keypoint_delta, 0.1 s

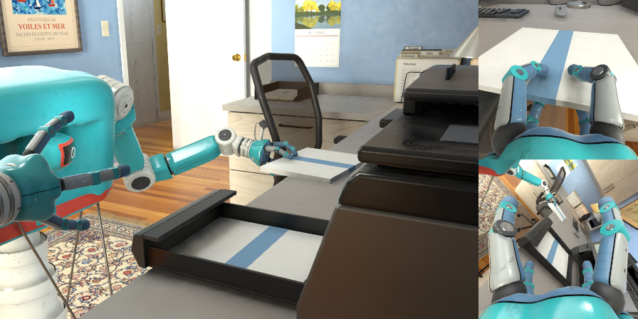R -221 180 619, 32 7 95, 95 -10 -31, 126, tips 0 -73 123, 72 0 123, 0 72 123, -72 0 123. L 145 387 1401, 89 21 -41, -16 -69 -70, 40, tips 0 27 123, 27 0 122, 0 -27 122, -32 0 123. Camera 393, -1 26 97, 100 2 0

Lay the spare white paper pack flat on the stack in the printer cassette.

R500500500500500500500500500 L503500499504514513498487486t500489501i490500501m500510501r511500501
